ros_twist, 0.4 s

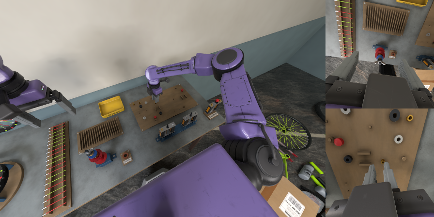R 563 -206 54, -2 0 -100, 98 21 -1, 20. L 443 201 312, 0 0 -100, 0 -100 0, 94. Base. Head -27 55. Camera 115 -33 620, 52 -26 -82, -45 -89 0

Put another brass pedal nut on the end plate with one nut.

right_twist: {linear: {x: 0.001, y: -0.001, z: -0.019}, angular: {x: 0.00, y: -0.01, z: 0.02}}
right_gripper: {position: 0.020}
left_twist: {linear: {x: 0.000, y: 0.000, z: 0.000}, angular: {x: 0.00, y: 0.00, z: 0.00}}
left_gripper: {position: 0.094}
cmd_vel: {linear: {x: 0.000, y: 0.000}, angular: {z: 0.000}}
head: {pan: 0.00, tilt: 0.00}
